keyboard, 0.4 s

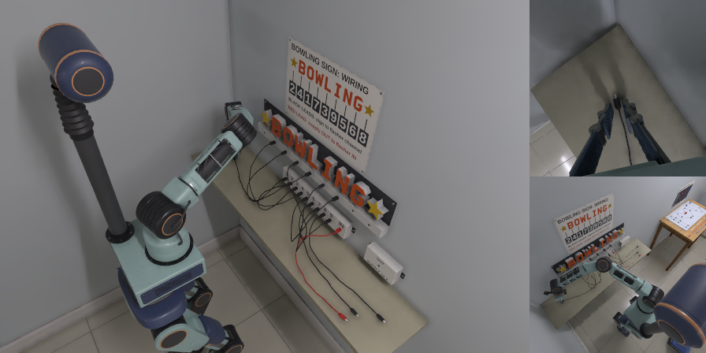R -134 1171 1393, -5 99 16, 97 0 26, 22. Base. Camera 1205, 0 68 73, 100 -1 0

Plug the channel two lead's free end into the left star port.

> a1 f10 w4
